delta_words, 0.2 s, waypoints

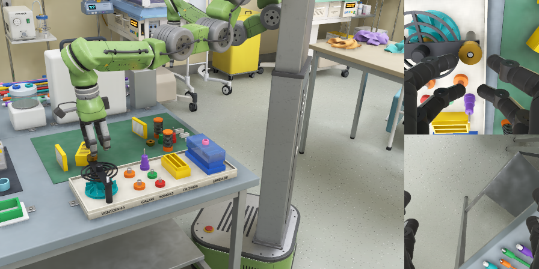R -114 533 1917, 0 100 0, -33 0 -94, 126, tips 18 -74 147, 18 74 147, -18 74 147, -18 -74 147. L -269 533 1033, 8 100 4, -45 0 89, 31, tips 19 24 146, 18 -23 146, -18 -14 144, -18 15 144. Base. Camera 650, 1 43 90, 100 -3 0

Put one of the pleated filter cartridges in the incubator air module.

R right 0 tipaway 0 L left 27 up 18 away 19 ccw 19 tipleft 1 open 1t500501501i500499500m500491503r500508503 B500500500
